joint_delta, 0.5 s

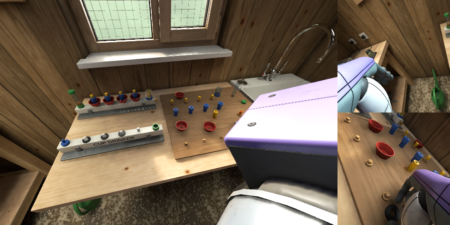R joints 72 126 -113 107 25 23 50, 141 -547 12, 0 -1 -100, 100 7 0, 20, tips 16 22 106, 17 71 108, 6 43 74, -10 40 66. L joints 128 89 -63 121 91 -92 32, 400 361 341, 0 0 -100, -100 0 0, 96, tips 15 12 123, 21 -106 124, 4 -106 125, -13 -107 122. Torso joints 429. Base. Head -44 44. Camera 146 -57 475, 52 -50 -70, -69 -72 0

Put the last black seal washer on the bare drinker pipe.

R515491486494503495492493t501504500i500495499m500501500r500500501 B500500500
